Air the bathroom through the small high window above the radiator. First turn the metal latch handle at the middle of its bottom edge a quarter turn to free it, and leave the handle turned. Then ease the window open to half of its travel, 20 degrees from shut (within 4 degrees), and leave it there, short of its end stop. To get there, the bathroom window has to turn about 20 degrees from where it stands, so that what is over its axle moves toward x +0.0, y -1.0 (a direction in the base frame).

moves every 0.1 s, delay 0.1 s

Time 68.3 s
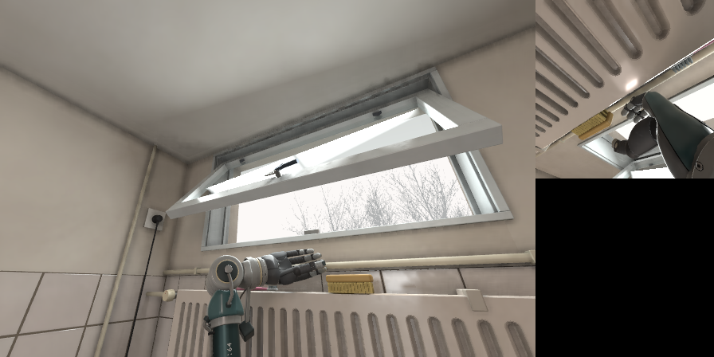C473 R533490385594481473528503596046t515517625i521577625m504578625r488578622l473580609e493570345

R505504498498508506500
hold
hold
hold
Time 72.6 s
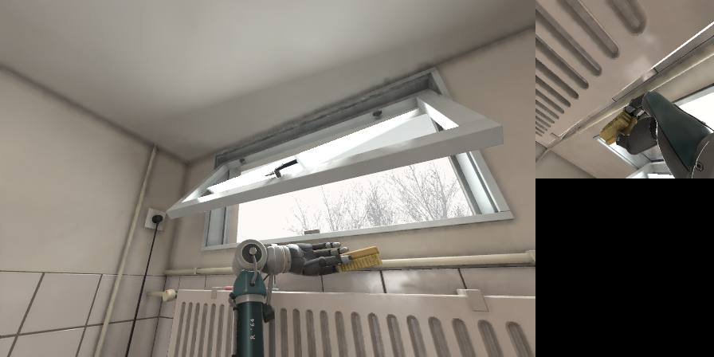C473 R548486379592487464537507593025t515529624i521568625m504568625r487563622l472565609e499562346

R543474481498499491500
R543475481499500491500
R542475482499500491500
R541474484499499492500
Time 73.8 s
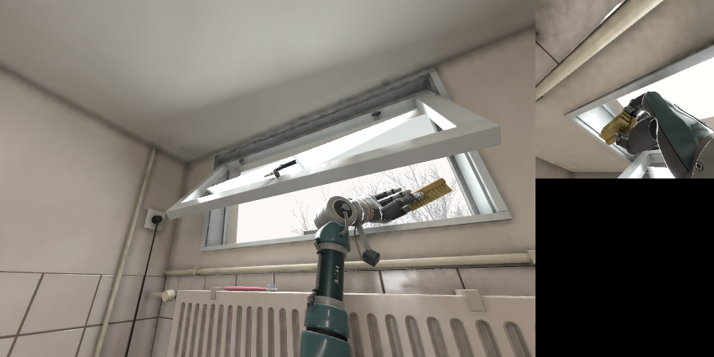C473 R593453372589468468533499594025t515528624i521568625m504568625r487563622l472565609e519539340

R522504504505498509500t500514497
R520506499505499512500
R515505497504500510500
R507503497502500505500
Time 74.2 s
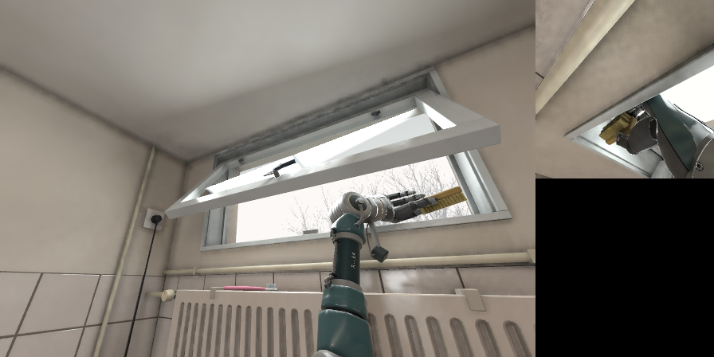C473 R604456376594485469531496595025t515528624i521567625m504568625r487563622l472565609e526530333

hold
hold
R499500498
hold
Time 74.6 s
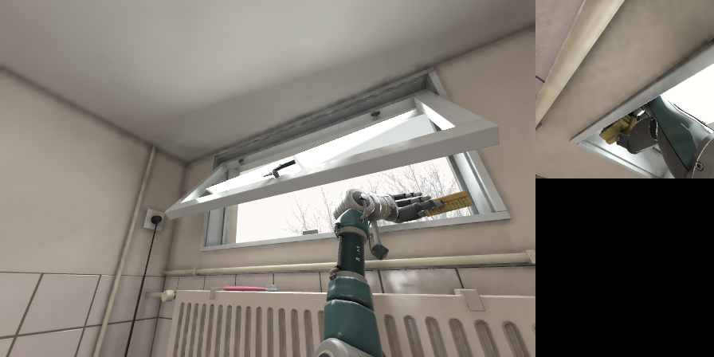C473 R605457376594488469531495595025t514528624i521567625m504568625r487563622l472565609e526529333

hold
R500500495
R500500495
hold
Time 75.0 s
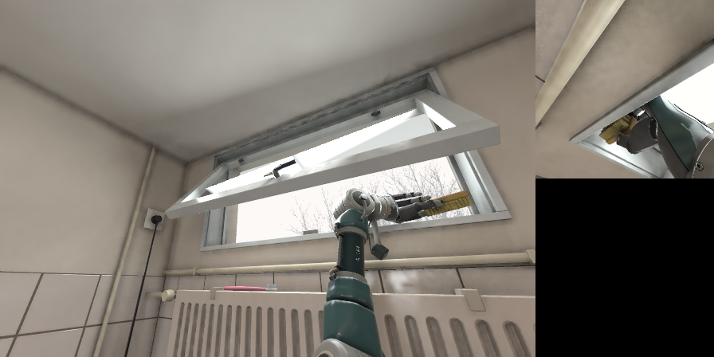C473 R605457376594487469531495595025t514528624i521567625m504568625r487563622l472565609e526529333

hold
R501504497502500504500
R501507497503500506500
R501507497502500504500
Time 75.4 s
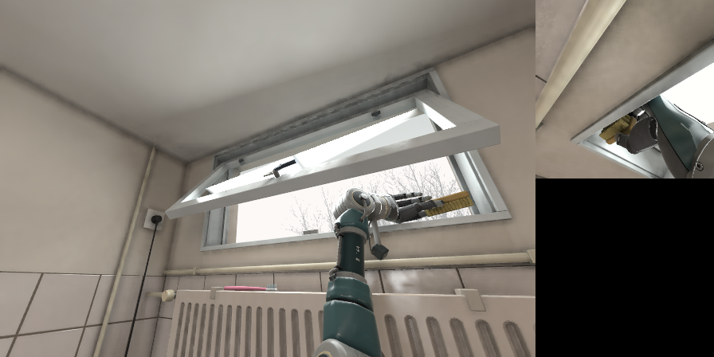C473 R605458376595491469531495595025t514528624i521567625m504568625r487563622l472565609e526529332

R501506497
hold
hold
R501502498
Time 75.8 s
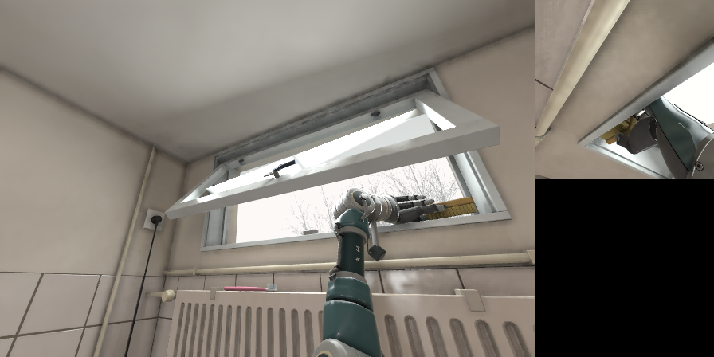C473 R605460376595495468531494595025t514528624i521567625m504568625r487563622l472565609e526529333

hold
R500500497500500500500
hold
hold
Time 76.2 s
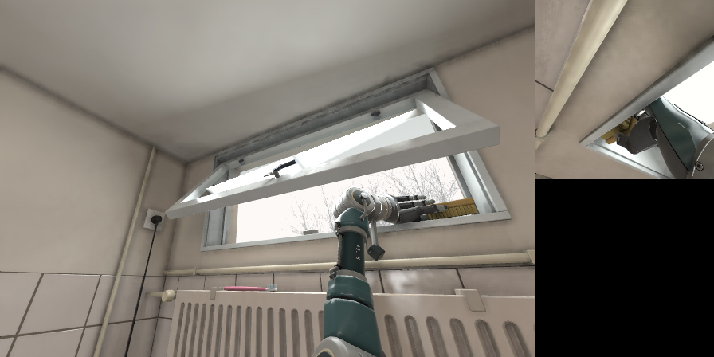C473 R605460375595496468532493595025t514528624i521567625m504568625r487563622l472565609e526528332

R500500498
R500500497500500500500t502515496
hold
hold
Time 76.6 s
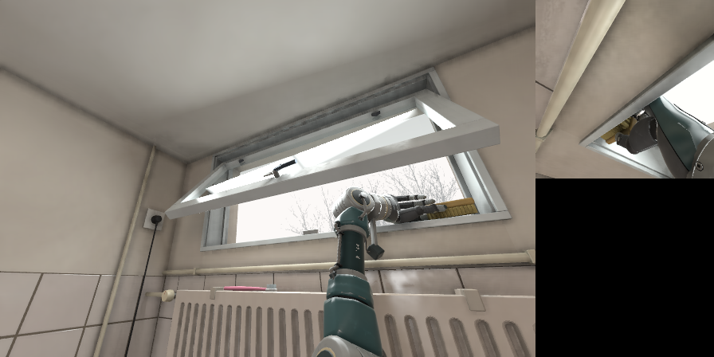C473 R605460375595497468532493594025t514528624i521567625m504568625r487563622l472565609e526528332

hold
R500500497500500500500
hold
hold
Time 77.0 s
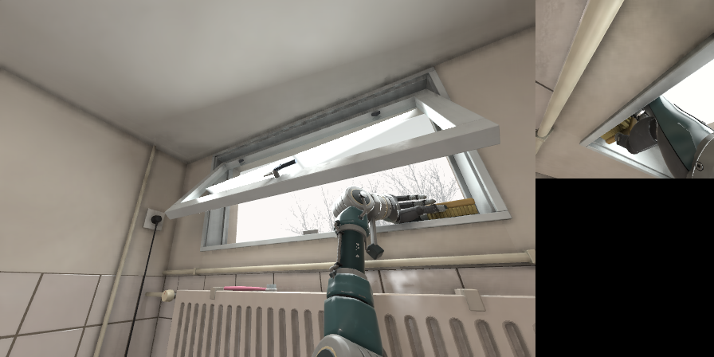C473 R605460375594497467532493594025t514528624i521567625m504568625r487563622l472565609e527528331

hold
hold
Rt501508498i500495499m500497499
Rt500501500i500499500m500499500
Rt500499500i500501500m500501500r500501500l500501500
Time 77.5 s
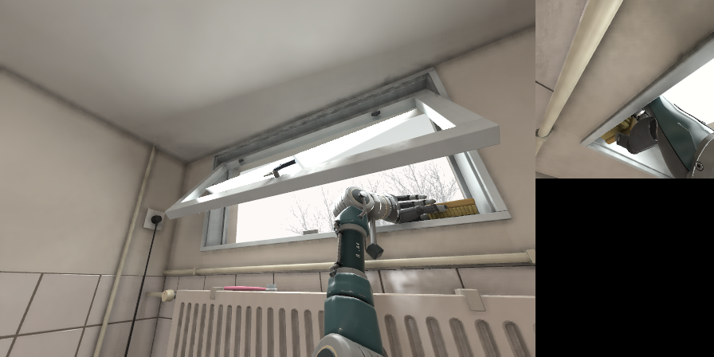C473 R605460375594498467532493594025t514528624i521567625m504568625r487563622l472565609e527528331

Rt500499500i500502500m500502500r500502500l500502500
Rt500498500i500503500m500503500r500503500l500503500
Rt500498500i500503500m500503500r500504500l500504500
Rt500492500i500506500m500507500r500511500l500511500
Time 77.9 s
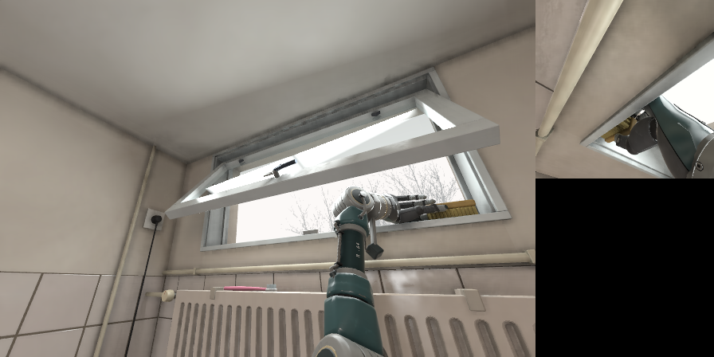C473 R605460375594498467532493594029t514526625i521569625m504571625r487565622l472567609e527528331

hold
hold
Rt501498500m501500500
Rm500498500
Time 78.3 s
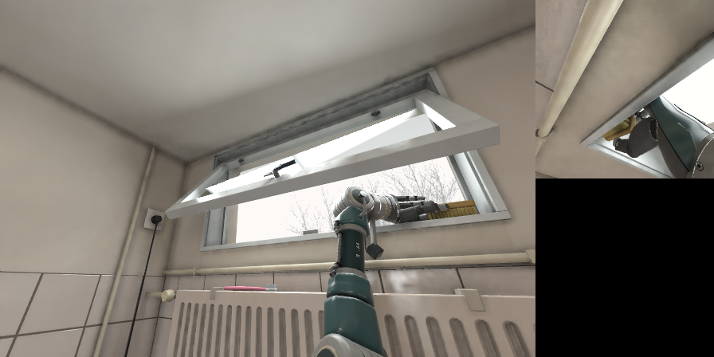C473 R605460375594497467532493594042t514519625i521575625m504577625r487575622l472577609e527528331

hold
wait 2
R494497503494502495500
R488493507490504491500
R482490509491503489500
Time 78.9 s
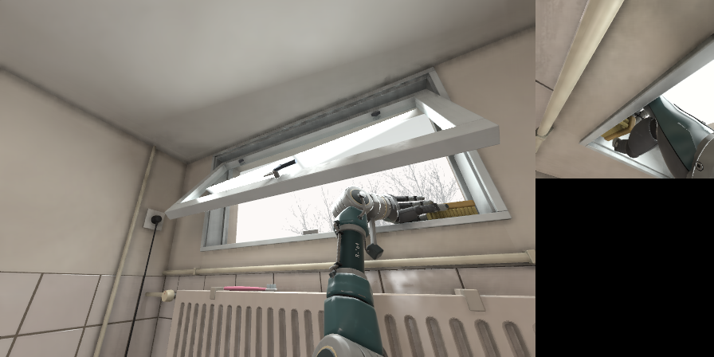C473 R604459376594494466533495594042t515518625i521575625m504575625r487576622l472578609e526528332

R479490506493502487500
R474492499494501487500
R470496493495499489500
R463500483497497492500
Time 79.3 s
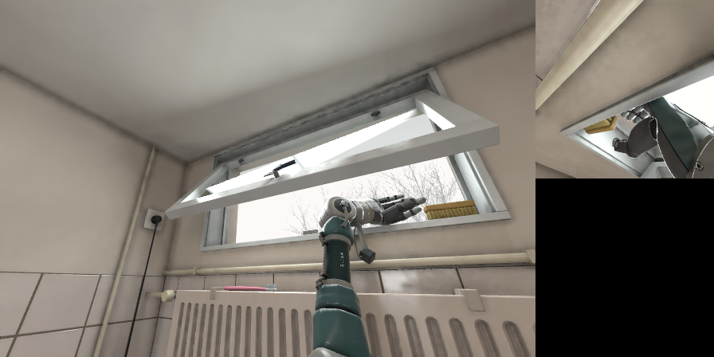C473 R595454379590474465536500593042t515518625i521575625m504575625r487576622l472578609e523533336

R458506477499496495500
R458516480501492498500
R464525487502488500500
R468532492503485501500
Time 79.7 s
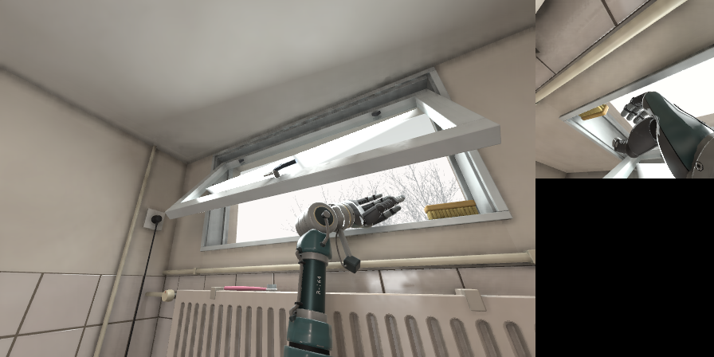C473 R578457373590465473529499596042t515518625i521575625m504575625r487576622l472578609e511548343

R470535494503483501500
R469529497503483502500
R467521500503483503500
R464514504503482503500
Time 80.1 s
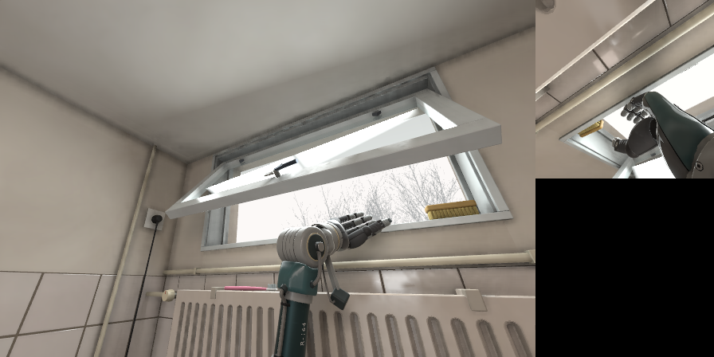C473 R564471372594466494505495600042t515518625i521575625m504575625r487576622l472578609e501563347

R462510506503482503500
R462508508503482504500
R463508509503483504500
R464508508503483503500
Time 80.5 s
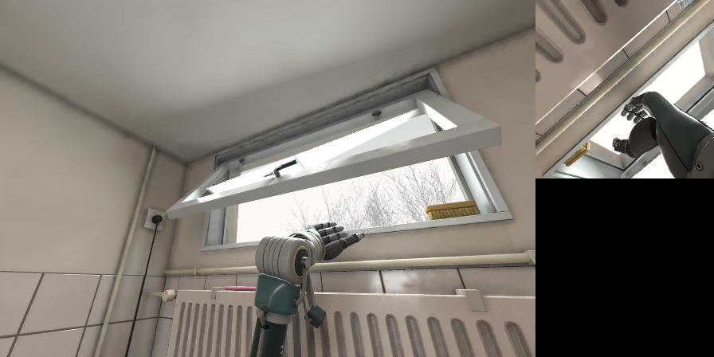C473 R548476376594470518478491597042t515518625i521575625m504575625r487576622l472578609e491568345

R464509509503482503500
R464508508502482503500
R464508508502482503500
R466509509503482503500
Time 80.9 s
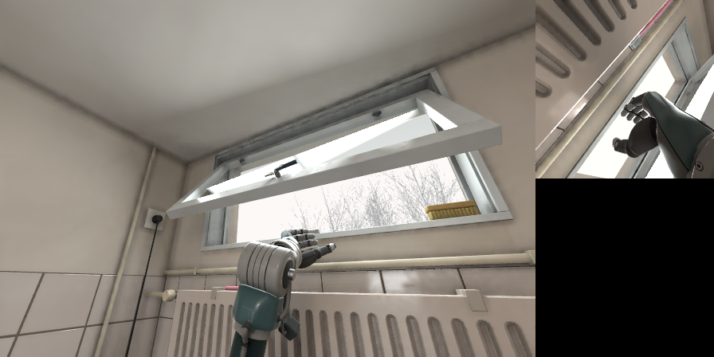C473 R532480382587472541454486588042t515518625i521575625m504575625r487576622l472578609e483571341

R468512511502482504500
R471513513502482504500
R473514513501482505500
R473514513501483505500
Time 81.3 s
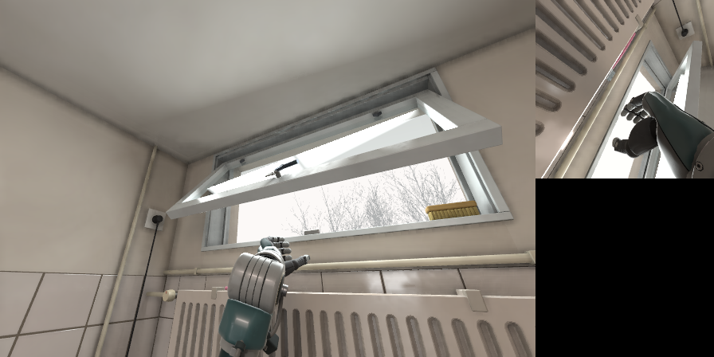C473 R517485389575475562434480572042t515518625i521575625m504575625r487576622l472578609e477576339

R473514514501483505500
R473514514502482505500e491514495
R476513513502483505500
R485508506501490503500
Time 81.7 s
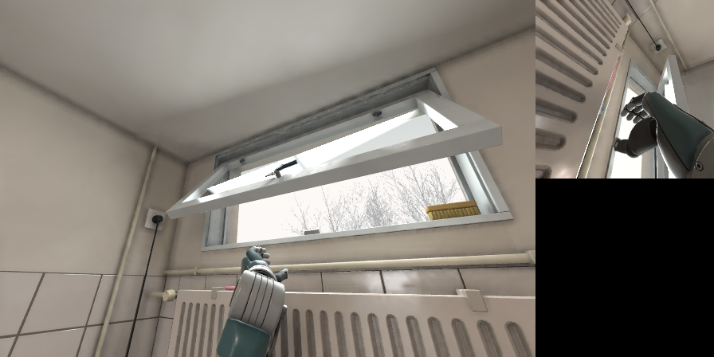C473 R503492397555478580418472549042t515518625i521575625m504575625r487576622l472578609e472583336

hold
hold
hold
R501499498
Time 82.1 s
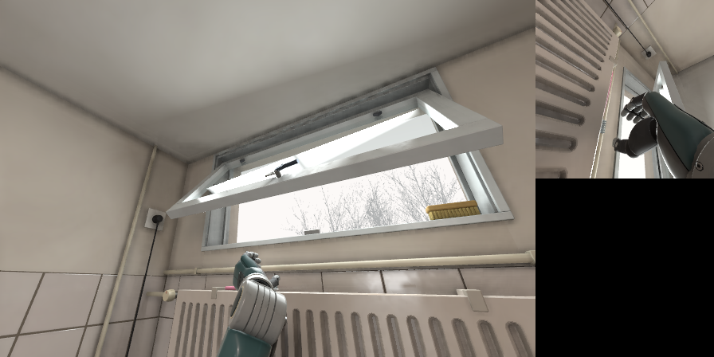C473 R500494398551479583416470545042t515518625i521575625m504575625r487576622l472578609e472583335

hold
R500499499
R501499500
R501499500
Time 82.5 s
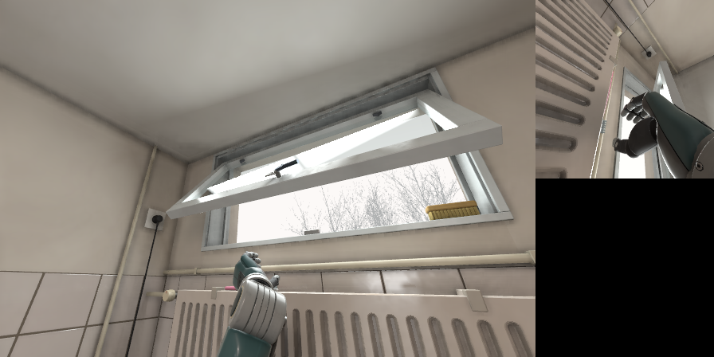C473 R500494399551479583416471545042t515518625i521575625m504575625r487576622l472578609e472583335

hold
hold
Rt500501500r500499500l500499500
R504502501499500501500t500503500i500499500r500498500l500498500
R507505505498501501500t500509499i500496500m500498500
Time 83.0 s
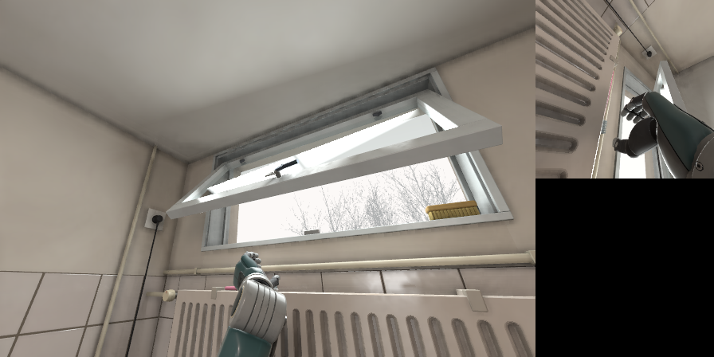C473 R500494400551479583416470545042t515519625i521575625m504575625r487576622l472577609e472583336

R508506507498502501500t500503500i500499500m500499500
R507506506499501501500t500499500i500499500m500498500
R505507503499500501500
R503507500
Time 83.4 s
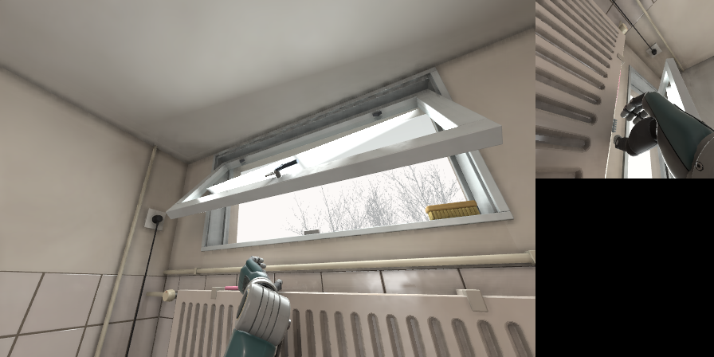C473 R504497403553483583417470547037t515521624i521573625m504573625r487574622l472576609e473585337

R501507499
R501506498
hold
hold
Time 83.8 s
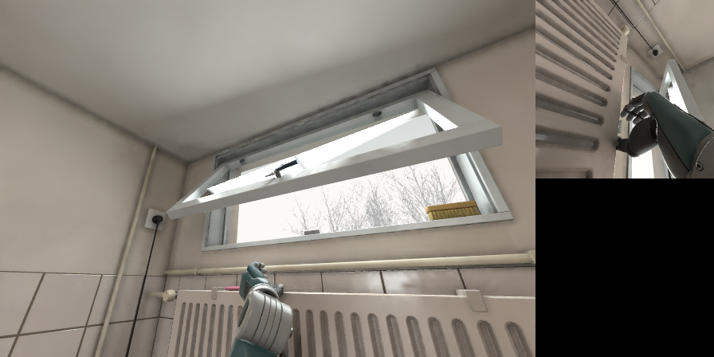C473 R504500404553483583417470547037t513521624i521573625m504573625r487574622l472576609e474587337

R501501499t503498500
Rt504498500
Rt503502500i500497500m500497500r500497500l500497500
Rt503508500i500492500m500492500r500491500l500492500
Rt503511500i500488500m500488500r500487500l500488500
Rt503511500i500488500m500490500r500492500l500489500
Rt502501499i500499499m500502499r500498499l500498500
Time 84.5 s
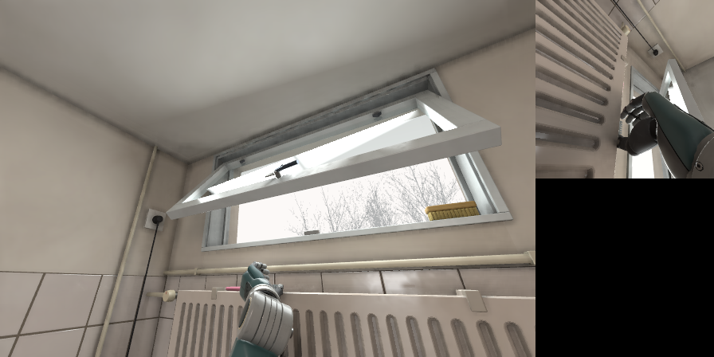C473 R504500404553483583417470547024t513527624i521568626m504564625r487564622l472567609e474587337

Rt502504498i500499498m500505499
Rt502505498
Rt502508499i500494499m500498500r500499500l501499500
Rr500497500l501496500
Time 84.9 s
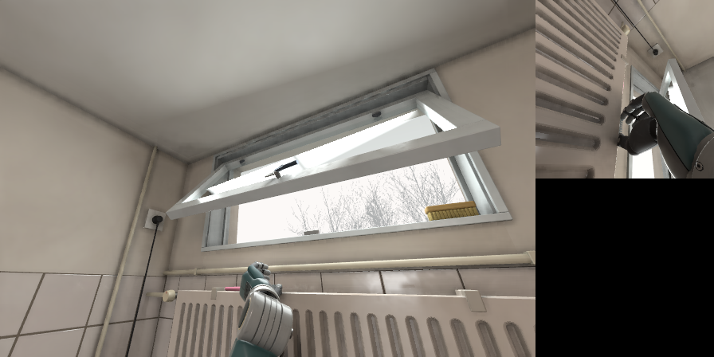C473 R504500404553483583417470547024t513528623i520568625m504567624r487564621l472566609e474587337

hold
hold
Rt503508498i501493498m500499500r500498500l500499500
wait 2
R499495500501500503500e495497497
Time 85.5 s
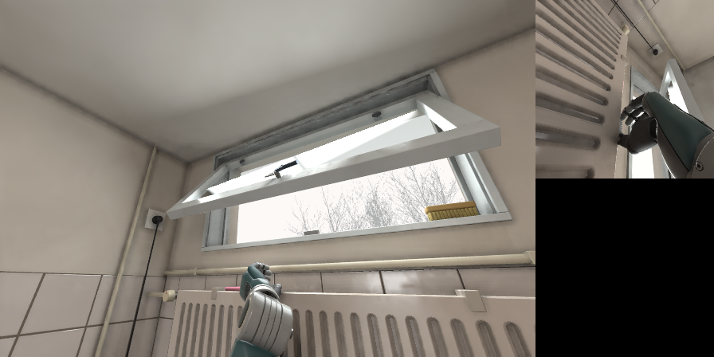C473 R504500404553483583417470547021t513530624i521568625m504563624r487560621l473562609e474587337

R499488501503500505500
R498477502t501505499i499494499
R500467504502500501500t501502499i499495499
R503460511t501502500
